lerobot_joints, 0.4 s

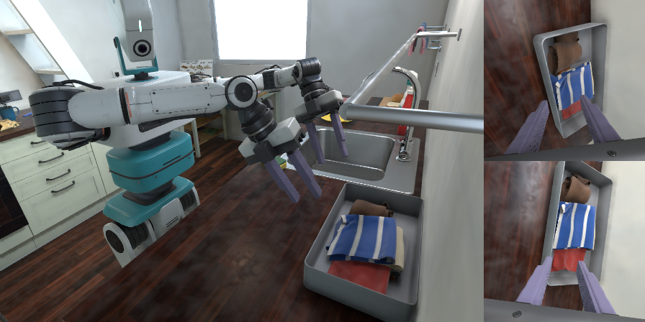R joints 112 25 -105 81 -86 61 143, 634 -69 1102, 47 22 -86, 87 3 48, 44. L joints 93 41 -77 87 -94 70 -46, 628 141 1102, 45 -35 -82, 88 4 47, 57. Torso joints 398. Base. Camera 823 -566 1444, -52 73 -44, 83 55 -6
{"right_j1.pos": 112.0, "right_j2.pos": 25.0, "right_j3.pos": -104.7, "right_j4.pos": 81.3, "right_j5.pos": -85.7, "right_j6.pos": 61.4, "right_j7.pos": 142.8, "right_grip.pos": 34, "left_j1.pos": 92.7, "left_j2.pos": 40.7, "left_j3.pos": -77.2, "left_j4.pos": 87.0, "left_j5.pos": -94.3, "left_j6.pos": 70.1, "left_j7.pos": -46.2, "left_grip.pos": 44, "t1.pos": 397.7, "forward.pos": 0.0, "left.pos": 0.0, "turn_left.pos": 0.0}

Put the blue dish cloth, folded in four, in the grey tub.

{"right_j1.pos": 115.9, "right_j2.pos": 34.0, "right_j3.pos": -104.4, "right_j4.pos": 93.9, "right_j5.pos": -86.3, "right_j6.pos": 63.4, "right_j7.pos": 146.4, "right_grip.pos": 60, "left_j1.pos": 94.7, "left_j2.pos": 46.7, "left_j3.pos": -76.3, "left_j4.pos": 97.3, "left_j5.pos": -93.7, "left_j6.pos": 74.4, "left_j7.pos": -41.1, "left_grip.pos": 60, "t1.pos": 397.7, "forward.pos": -0.1, "left.pos": -0.1, "turn_left.pos": 0.0}
